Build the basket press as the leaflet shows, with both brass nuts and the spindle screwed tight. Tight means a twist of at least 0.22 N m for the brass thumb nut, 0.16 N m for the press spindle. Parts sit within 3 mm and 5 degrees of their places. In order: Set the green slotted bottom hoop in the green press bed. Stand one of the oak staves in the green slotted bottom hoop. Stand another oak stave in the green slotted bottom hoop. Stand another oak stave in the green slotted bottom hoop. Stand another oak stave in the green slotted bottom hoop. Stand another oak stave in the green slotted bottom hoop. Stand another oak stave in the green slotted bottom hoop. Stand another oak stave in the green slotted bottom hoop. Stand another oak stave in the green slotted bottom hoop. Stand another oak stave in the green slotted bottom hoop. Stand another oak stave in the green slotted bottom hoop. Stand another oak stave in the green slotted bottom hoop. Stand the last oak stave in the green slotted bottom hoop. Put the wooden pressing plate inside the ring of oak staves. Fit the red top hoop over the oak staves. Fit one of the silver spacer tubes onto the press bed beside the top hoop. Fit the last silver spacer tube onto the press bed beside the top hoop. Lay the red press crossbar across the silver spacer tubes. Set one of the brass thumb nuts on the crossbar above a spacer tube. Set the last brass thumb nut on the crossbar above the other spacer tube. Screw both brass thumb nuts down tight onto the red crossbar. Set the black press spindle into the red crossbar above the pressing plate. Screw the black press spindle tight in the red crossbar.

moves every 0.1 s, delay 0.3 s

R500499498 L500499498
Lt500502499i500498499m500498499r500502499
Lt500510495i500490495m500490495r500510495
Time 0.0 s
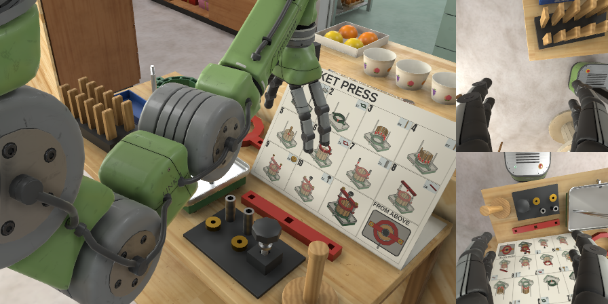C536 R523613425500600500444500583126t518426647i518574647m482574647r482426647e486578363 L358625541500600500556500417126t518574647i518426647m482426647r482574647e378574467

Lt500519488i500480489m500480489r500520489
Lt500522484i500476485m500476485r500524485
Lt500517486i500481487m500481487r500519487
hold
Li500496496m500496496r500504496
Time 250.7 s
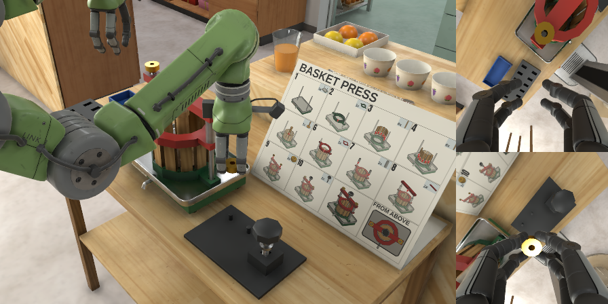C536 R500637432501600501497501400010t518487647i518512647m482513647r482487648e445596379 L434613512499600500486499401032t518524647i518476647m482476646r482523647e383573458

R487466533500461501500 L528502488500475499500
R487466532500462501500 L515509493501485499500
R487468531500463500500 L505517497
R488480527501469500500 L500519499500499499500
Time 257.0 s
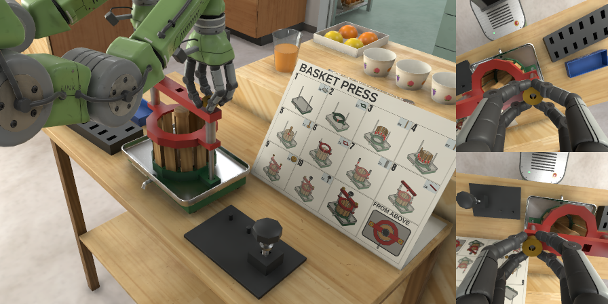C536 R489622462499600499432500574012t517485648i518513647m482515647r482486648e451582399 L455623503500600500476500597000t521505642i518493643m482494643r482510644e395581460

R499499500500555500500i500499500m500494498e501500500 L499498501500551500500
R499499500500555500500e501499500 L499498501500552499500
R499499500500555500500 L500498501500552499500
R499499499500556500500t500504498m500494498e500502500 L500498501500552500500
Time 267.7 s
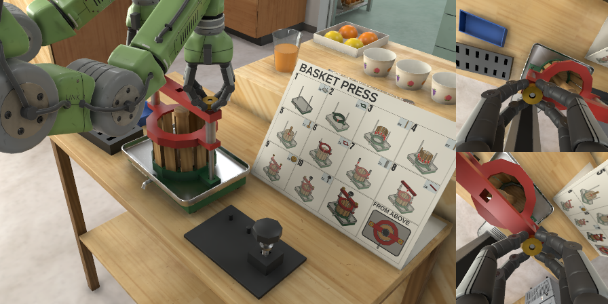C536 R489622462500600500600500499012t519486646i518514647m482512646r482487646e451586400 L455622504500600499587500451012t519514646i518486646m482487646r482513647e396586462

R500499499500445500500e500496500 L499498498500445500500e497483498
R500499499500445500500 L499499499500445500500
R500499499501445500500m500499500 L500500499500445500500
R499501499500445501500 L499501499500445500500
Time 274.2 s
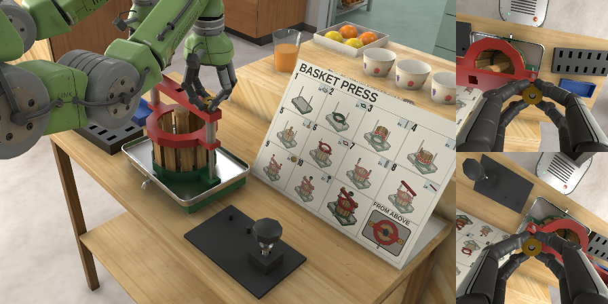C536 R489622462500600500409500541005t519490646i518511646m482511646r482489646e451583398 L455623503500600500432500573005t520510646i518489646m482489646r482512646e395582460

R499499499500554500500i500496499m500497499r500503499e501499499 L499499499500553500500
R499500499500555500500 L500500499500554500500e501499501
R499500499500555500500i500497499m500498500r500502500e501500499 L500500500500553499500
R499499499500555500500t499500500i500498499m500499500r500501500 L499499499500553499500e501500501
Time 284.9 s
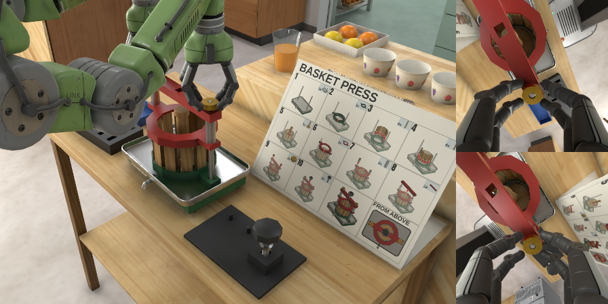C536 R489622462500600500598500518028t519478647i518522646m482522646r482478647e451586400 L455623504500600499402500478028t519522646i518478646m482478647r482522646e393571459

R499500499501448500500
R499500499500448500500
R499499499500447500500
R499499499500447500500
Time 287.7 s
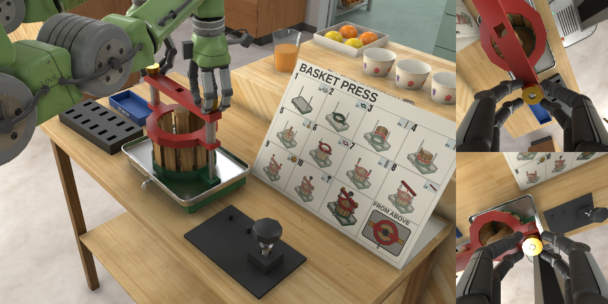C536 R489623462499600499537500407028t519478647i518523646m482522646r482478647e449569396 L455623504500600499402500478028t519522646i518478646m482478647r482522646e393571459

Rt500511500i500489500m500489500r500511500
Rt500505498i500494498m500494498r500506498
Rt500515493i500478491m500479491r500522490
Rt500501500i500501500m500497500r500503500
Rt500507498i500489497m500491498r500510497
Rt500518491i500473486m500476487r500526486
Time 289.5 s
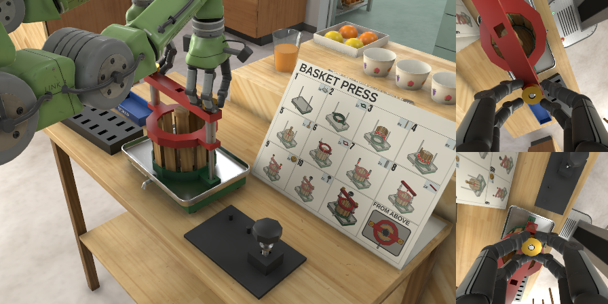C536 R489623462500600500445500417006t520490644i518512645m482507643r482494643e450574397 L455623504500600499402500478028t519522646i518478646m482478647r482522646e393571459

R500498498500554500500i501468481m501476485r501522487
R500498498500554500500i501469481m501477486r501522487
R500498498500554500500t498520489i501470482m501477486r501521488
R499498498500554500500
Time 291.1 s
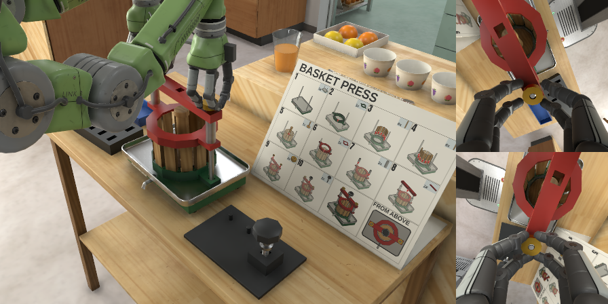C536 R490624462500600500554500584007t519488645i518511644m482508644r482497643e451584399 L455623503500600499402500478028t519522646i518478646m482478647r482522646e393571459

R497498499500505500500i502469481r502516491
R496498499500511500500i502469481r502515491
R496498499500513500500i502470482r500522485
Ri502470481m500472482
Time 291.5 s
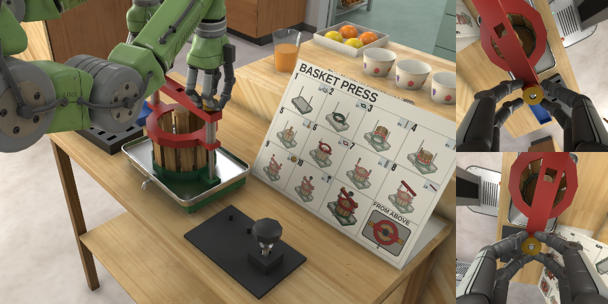C536 R490624462500600500558500582007t519487645i518511644m482508644r482497643e451584399 L455623503500600499402500478028t519522646i518478646m482478647r482522646e393571459

R496498500t499527486i502469481m500471481r500521484
Rt499527485i502468480m500470480r500521484
Ri502468480r500522483
R496498500499505499500i502468480
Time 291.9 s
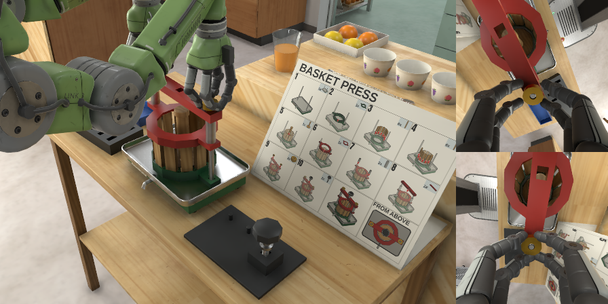C536 R490624462499600500566500575009t519486646i518511644m482508644r482499642e451585399 L455623503500600499402500478028t519522646i518478646m482478647r482522646e393571459

R496498500499508499500i502468480
R496498500500508500500i502468480
Rt498528484i502468480m500469479r500522483
Rt498529483i502467479m500468478r500523482
Rt499530483i502467479m500467478
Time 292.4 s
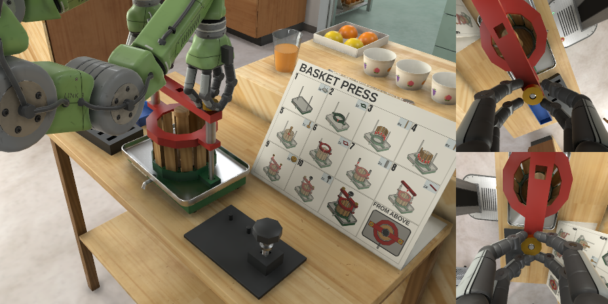C536 R490624462500600500568500573009t519486646i518510644m482509644r482499642e451585399 L455623503500600499402500478028t519522646i518478646m482478647r482522646e393571459

Ri502466478m500467477r500524481
Rt499516493i501481491m500481491r500513492 Lt500495500i500505500m500505500r500495500
Rt499500500i500499500m500499500r500501500 Lt500490500i500510500r500490500
Rt500499500i500501500m500501500r500499500 Lt500496500i500505500m500505500
Rt500499500i500501500r500498500 Lt500495500i500505500m500505500r500495500
Rt500499499i500501499m500500499r500497499 Lt499500500i500503500m500505500r500501500
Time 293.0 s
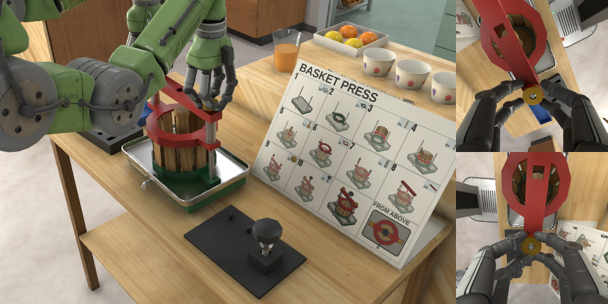C536 R490624462500600500570500572010t519485646i518511644m482509644r482499642e451585399 L455623503500600499402500478023t519520646i518481647m482480647r482520646e393571459

Rt500498499i500501499m500500499r500496500 Lt500492497i500512495m500512495r500488495
Rt500492500i500508500m500508500r500482502 Lt500487494i500518491m500518491r500480491
Rt499491501i500511502m500509501r500474504 Lt500486493i500517491m500517491r500479490
Rt499494501i500511502m500509502r500470505 Lt500486494i500517492m500518491r500479490
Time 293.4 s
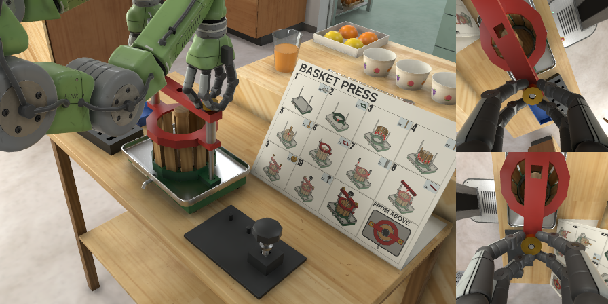C536 R490624461500600500572500570016t519482646i518514645m482513645r482499642e451585399 L455623503500600499402500478012t518515647i518487646m482486647r482515647e392571459

Rt500500501i500505501 Lt499487494i500518491m500520490r500478489
Rt500502500i500500501r500497501e501492501 Lt499489494i500521489m500522488r500476487
Rm500502500r500505500 Lm500523488r500475487
Rt500501500r500506500 Li500522488m500524487
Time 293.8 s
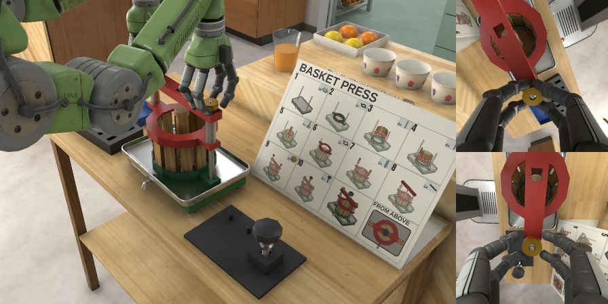C536 R489623462500600500572500569036t518474646i518525646m482522646r482473646e451585399 L455623503500600499402500478000t520507643i518491644m482488645r482512645e393571459

Ri500499500 Li500520489m500522488
Lt499492496i500519490m500521489r500477488
R499498499500496500500 L498497500500504500500m500520490r500478489
R499496499500489500500 L498497500500512500500t499493496i500518490
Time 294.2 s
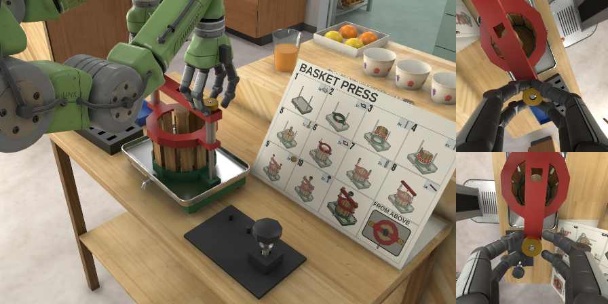C536 R489623462500600500572500569032t518476646i518524647m482524646r482475646e451584399 L455623503500600499402500478000t520506643i518492644m482489645r482512645e393571459

R499492499500476500500 L498498500500519500500
R498489499500460500500 L498498500500525500500t498493497i500518491
R498487499500449500500 L498497500500528500500
R499487499500446500500 L498497500500529500500
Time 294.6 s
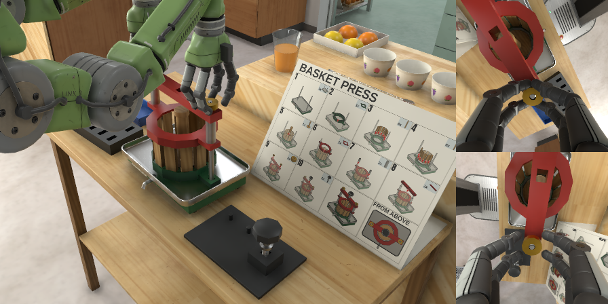C536 R489622462499600500563501578032t518476647i518524647m482524646r482476646e451584399 L455623503500600499401500489000t520506643i518492644m482489645r482512645e393571459

R499490499500446500500 L498498501501529500500i500517491m500519491r500479490
R499495499500446500500 L498498501501529499500t499494497i500516492m500518492r500480491
R499498499500446500500 L498497501500530500500t499495497i500515492m500517492r500481491
R499499500500446500500 L498498501500530500500i500514493m500516492r500482491e503507503
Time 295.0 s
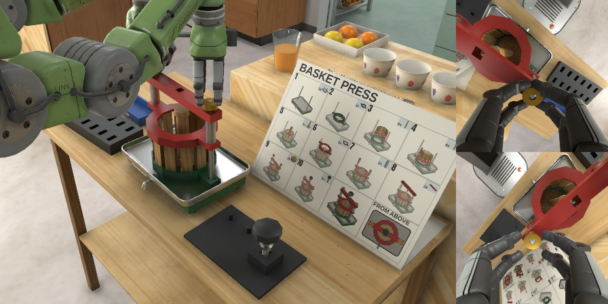C536 R489617462500600500494500600032t518476647i518524647m482524646r482476646e451578398 L455623503500600499404500529000t520506643i518492644m482488645r482512645e393573459

R499499500500446500500 L499498501500529500500t499496498m500515493r500483492
R498499499500447500500 L498497501500529500500
R498499499500447500500 L499497501500529500500r500482492
R499500499500446500500 L499498501500529500500
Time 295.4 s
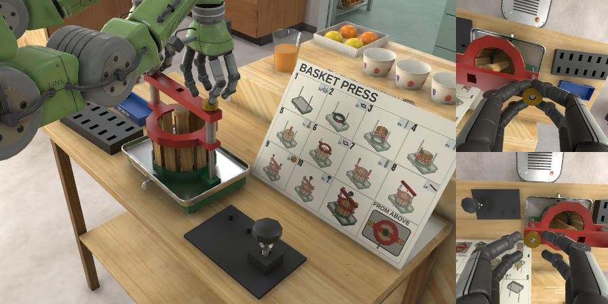C536 R489617462500600500424500565032t518476647i518524647m482524646r482476646e450573398 L455623503500600499425500567000t520506643i518491644m482488645r482512645e393576459

R499499499500446500500 L499498501500529500500
R499499500500446500500 L499497501500530499500
R499499500500446500500e501499501 L499497501500530499500e501501502
R499499500501446500500 L499498501501529500500
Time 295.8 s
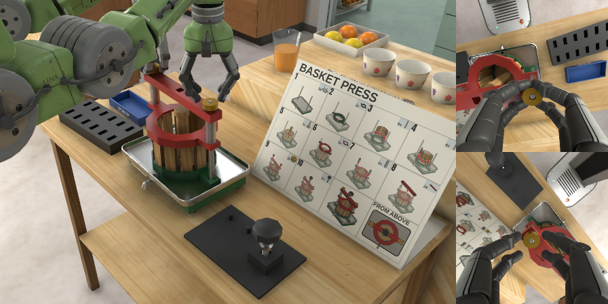C536 R489617461500600500400500490032t518476647i518524647m482524646r482476646e450569397 L455623503500600499459501591000t520506643i518491644m482488645r482512645e394578460

R499499499501446500500 L499497501501529500500t498497498i500513493r500483492
R499500499500446500500 L499497501500530500500
R499500499500446500500 L500497501500530500500
R499499499500446500500 L500497501500529499500t499496498i500515494m500516493r500482492
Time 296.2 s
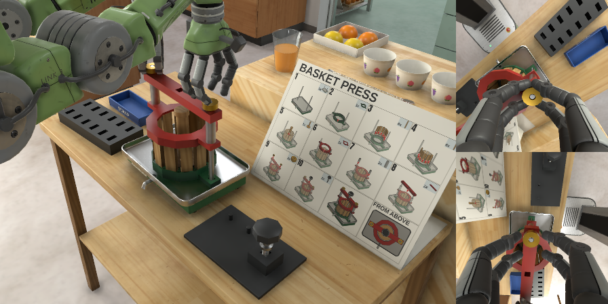C536 R489617462500600500438500421032t518476647i518524647m482524646r482476646e449568397 L455623503500600499501501600000t520506643i518491644m482488645r482512645e394579460

R499499499500446500500 L500497500500529499500t499495497i500517492m500518491r500480490
R500500499500446500500 L500497500501529500500t499494497m500519491r500479490
R500499499500446500500 L500497500501530500500m500518491
R499499499501446500500 L500497500500530500500r500480490
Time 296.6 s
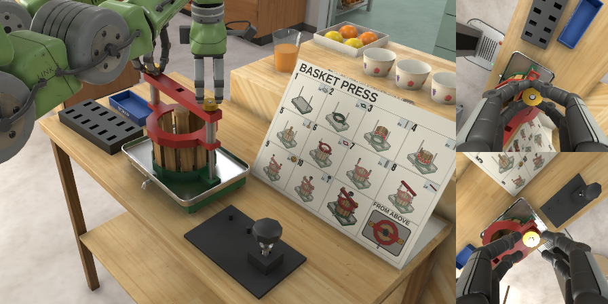C536 R489617461500600500514500401032t518476647i518524647m482524646r482476646e449564396 L455623503500600499542501591000t520506643i518491644m482488645r482512645e394581460

R499499499501446500500e500500499 L500497500500529499500e501497501
R499499499500446500500 L500497500500529499500
R500499499500458500500 L500497500501523500500t499496498i500515492m500517492r500481491
R500500499500479500500 L500497500501512500500
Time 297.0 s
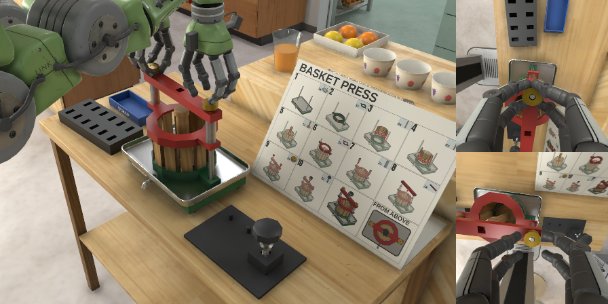C536 R489617462500600500581500441032t518476647i518524647m482524646r482476646e449561396 L455624504499600499576501565000t520505643i518491644m482488645r482512645e395583461

hold
hold
hold
Lt499498499i500512495m500513494r500484493
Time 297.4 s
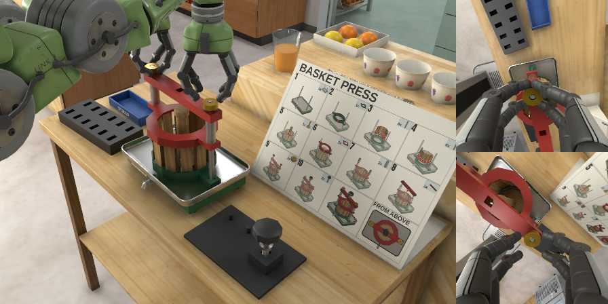C536 R489617462500600500599500486032t518476647i518524647m482524646r482476646e449560396 L455624504499600500590501543000t520505643i518491644m482488645r482512645e395582460

Lt499506501i500501498m500504497r500495497
Lt499515503i500489501m500492500r500507500
Lt499518504i500485502m500488501r500511501
Lt499516504i500485503m500488502r500511502
Lt499507501i500492501r500507501
Lt499501500i500498500m500498500
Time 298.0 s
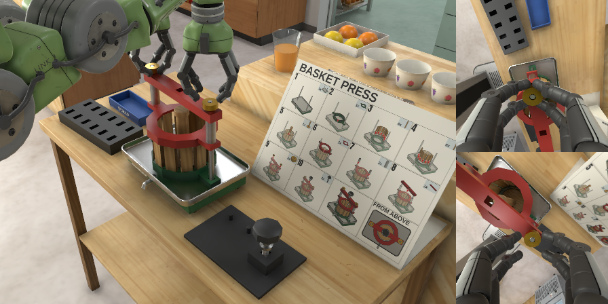C536 R489617462500600500599500486032t518476647i518524647m482524646r482476646e449560396 L455623504500600500590500543006t520510643i518489644m482486645r482514645e395582460

Lr500500499
L499493499t500499500m500501500
L499482499
R498496500e501505502 L498475499
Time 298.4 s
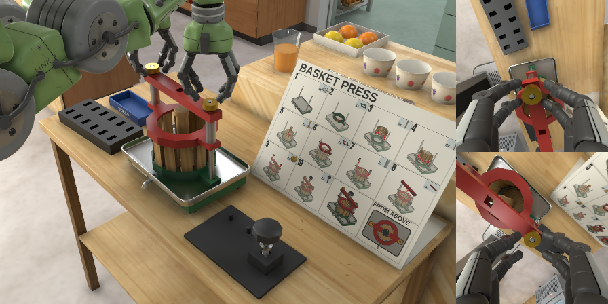C536 R489617462500600500599500486032t518476647i518524647m482524646r482476646e449560396 L455623504500600500590500543034t518525647i518475646m482475647r482524647e395582461

R496490503e501505504 L496473500500498500500r500500501e502489502
R489489511500499500500e500505509 L487479504500494500500
R480494522e499506517 L473491510500488500500
R472498532500498500500 L459500514499483500500
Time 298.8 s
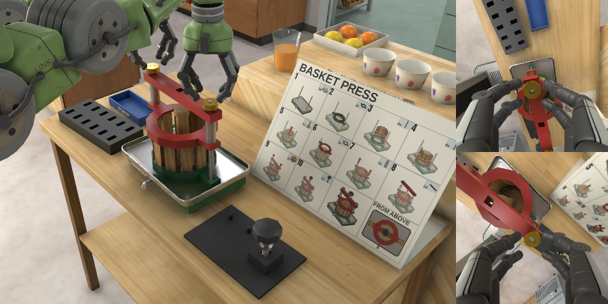C536 R489616462500600500599500486032t518476647i518524647m482524646r482476646e449560396 L455617504500600500590500543032t518524647i518476646m482476647r482524646e395578461

R467499536500497500500e498501514 L452503517499481500500e474494494
R466498538501497500500 L449503519500479501500
R467499538501498500500 L449503518500479501500
R467500538501498500500 L449504517500479501500
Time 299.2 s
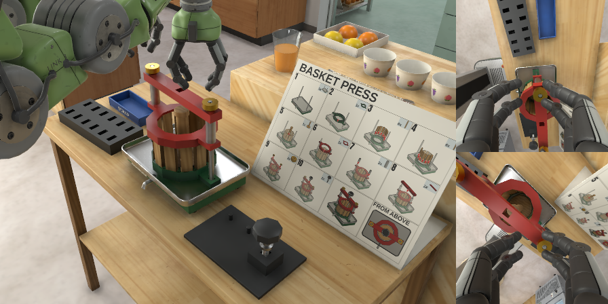C536 R482614471500600499599500488032t518476647i518524647m482524646r482476646e448562402 L444612508500600500582500557032t518524647i518476646m482476647r482524647e389577460

R467499538501498500500 L450503518500479501500
R469499536501498500500 L450503518500478501500
R472500532502498500500 L450503517500479501500
R478506524502498500500 L457502515501482501500
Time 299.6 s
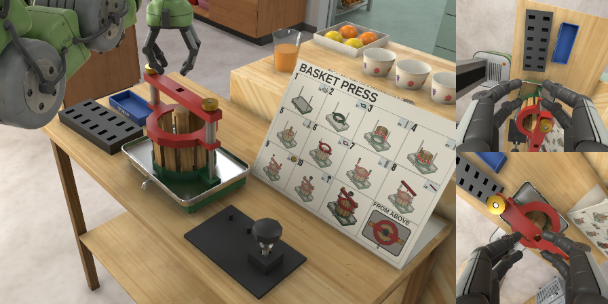C536 R467614488500600499600500491032t518476647i518524647m482524646r482476646e445560415 L423614516501600499561500579032t518524647i518476646m482476647r482524647e379576458

R487515513 L468501510501486501500
R495519505 L481500505500492501500
R499518500 L493499501500497501500
R500513498
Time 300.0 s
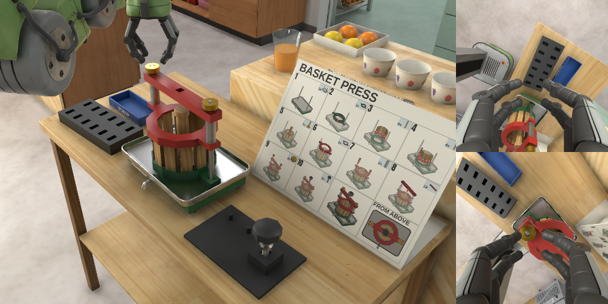C536 R456615502500600499600499494032t518476647i518524647m482524646r482476646e442557426 L402615525501600499534500594032t518524647i518476646m482476647r482524647e373576457

R501506498
R500501499
hold
hold
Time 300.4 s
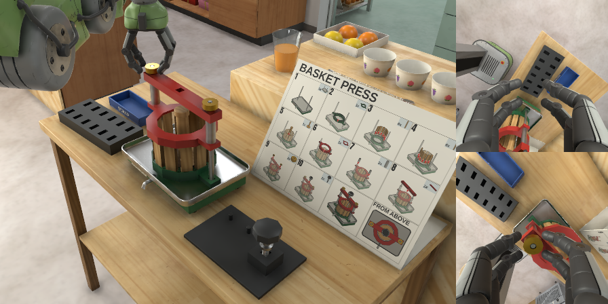C536 R454622503500600500600500494032t518476647i518524647m482524646r482476646e441560427 L397615526500600499527501596032t518524647i518476646m482476647r482524647e372576457

hold
hold
hold
hold
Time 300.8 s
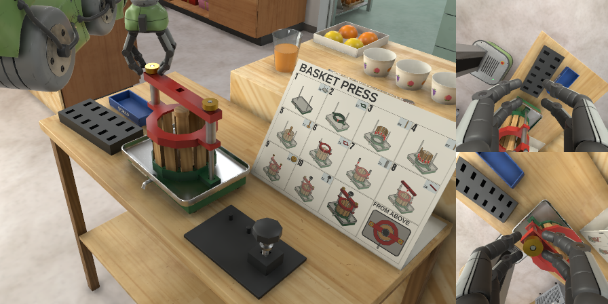C536 R454623504500600500600500494032t518476647i518524647m482524646r482476646e441561427 L397615527500600499527501596032t518524647i518476646m482476647r482524647e372576457

R501499498 L501499498
hold
hold
hold
Rt500506500i500494500m500495500r500505500
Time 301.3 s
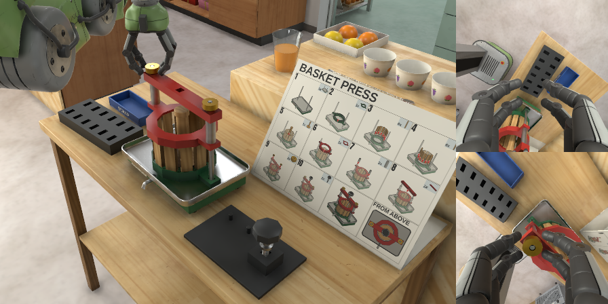C536 R455623504500600500600500494032t518476647i518524647m482524646r482476646e441561427 L398615526500600499527501596032t518524647i518476646m482476647r482524647e373576457

Rt500511500i500488500m500489500r500510500
Rt500512500i500488500m500489500r500511500
Rt500505500i500494499m500495500r500506500
Rt500503500i500496499m500499500r500505500
Rt500511495i500483492m500484493r500515493
Rt500521490i500470484m500470485r500528485
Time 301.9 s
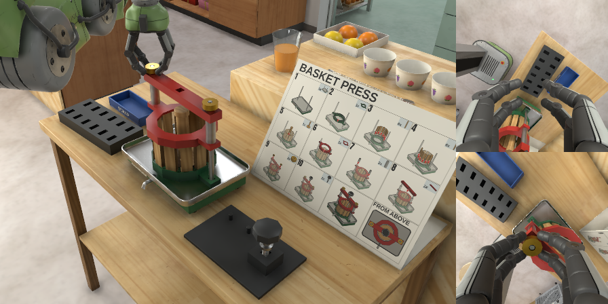C536 R455623504500600500600500494013t518486647i518515647m482516647r482484646e441561427 L398615526500600499527501596032t518524647i518476646m482476647r482524647e373576457

Rt500517491i500475487m500475488r500523488
R499498498500504501500t499512495i500480491m500482492r500518492
R499498498500511500500i500482492m500484493r500517493
R499498498500524500500t499510495
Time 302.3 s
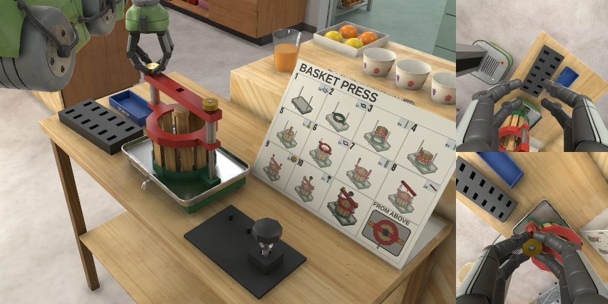C536 R455623504500600500600500494000t519492645i518509645m482509645r482490645e441561427 L398615526500600499527501596032t518524647i518476646m482476647r482524647e373576457

R499498498500540500500t499508496i500485493m500487494r500514494
R500499498500551500500t499507497i500488495m500488495r500511496
R500499498500555500500t499506497i500489495m500489496r500510496
R500499498500555500500t499506498i500490496m500491497r500509497
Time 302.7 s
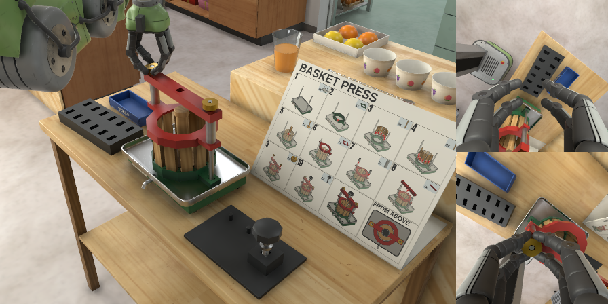C536 R455623504500600500595500469001t520492645i518509646m482510645r482490645e441562427 L398615526500600499527501596032t518524647i518476646m482476647r482524647e373576457

R500499498500554500500t499505498i500492497m500492497r500508497
R500499499500554499500t499504498i500493497m500493497r500506497
R500499499500555499500t499503499i500495498m500495498r500505498
R500499498500555500500t499502499i500496499m500496499r500503499
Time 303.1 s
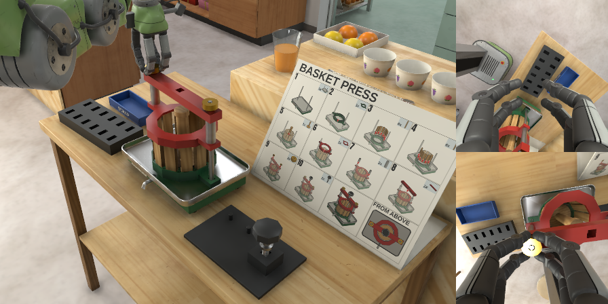C536 R455623503500600500545500411002t520491646i518509646m482510646r482489646e442565427 L398615526500600499527501596032t518524647i518476646m482476647r482524647e373576457

R500499498500554500500
R500499499500555500500t499502499
R500500499500554500500i500497499m500496499r500503499
R500499498500554500500m500497499r500502500
